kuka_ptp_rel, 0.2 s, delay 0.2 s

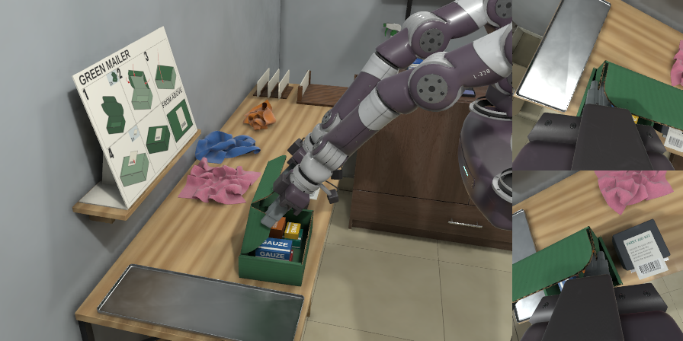R joints -17 23 82 43 88 -15 -62, 557 -99 173, 58 -9 -81, -21 -98 -5, 2. L joints -18 20 92 30 109 -16 -84, 554 94 172, 57 10 -81, 21 -98 3, 2. Torso joints 947. Base. Camera 343 1039 841, 22 -85 -49, -97 -25 0

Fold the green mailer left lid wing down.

R: PTP_REL {A1 -0.99, A2 -2.25, A3 8.05, A4 -5.20, A5 -7.63, A6 -3.36, A7 8.47}
R: GRIP(0.0)
L: PTP_REL {A1 -1.10, A2 -0.05, A3 -0.98, A4 6.04, A5 -21.88, A6 -3.93, A7 23.44}
L: GRIP(0.0)
SET_torso({t1 -1.6})
